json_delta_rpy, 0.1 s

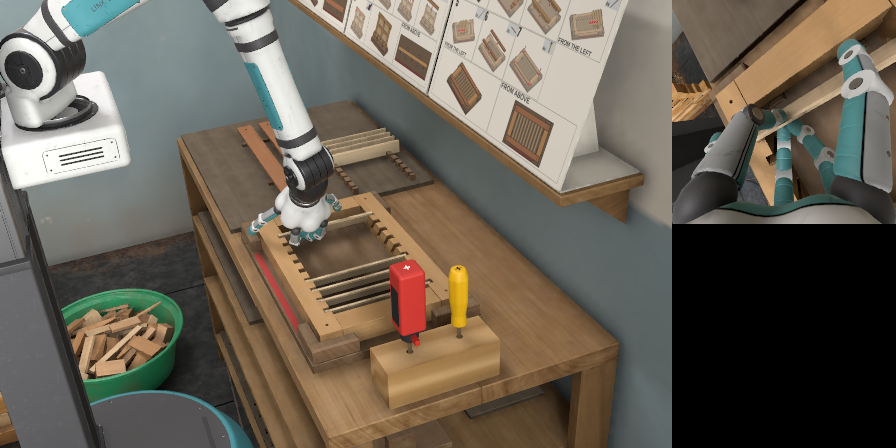R 455 -99 56, 3 56 -83, 2 -83 -56, 3, tips 0 -9 145, 89 -29 145, 6 8 146, -6 8 146, -89 -29 145. Base. Camera 105 -1463 882, 26 83 -50, 94 -34 -8

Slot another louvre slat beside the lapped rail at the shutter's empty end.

{"arm": {"position": {"x": 0.3, "y": 0.6, "z": -0.5}, "grip": 0.10}}
